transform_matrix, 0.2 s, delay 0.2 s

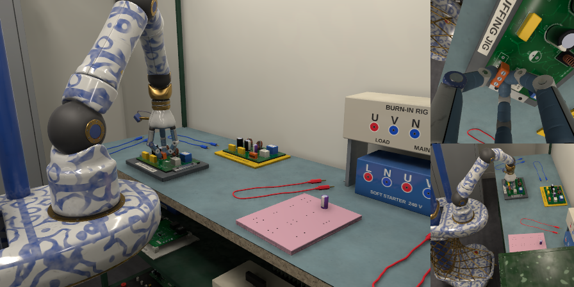R 388 332 72, -2 0 -100, 99 14 -2, 7, tips 0 -15 146, 5 8 143, -6 8 143. Base. Camera -96 -794 444, 50 82 -27, 85 -53 -3
matrix: -0.142 0.990 -0.019 0.388 0.990 0.142 -0.002 0.332 0.001 -0.020 -1.000 0.072; gripper: 0.007; thumb: 0.000 -0.015 0.146; index: 0.005 0.008 0.143; middle: -0.006 0.008 0.143
base: 0.000 0.000 0.000

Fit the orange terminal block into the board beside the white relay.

matrix: -0.144 0.989 -0.028 0.387 0.990 0.144 -0.003 0.332 0.001 -0.029 -1.000 0.054; gripper: 0.000; thumb: 0.000 0.001 0.137; index: -0.006 -0.003 0.134; middle: 0.004 -0.003 0.134
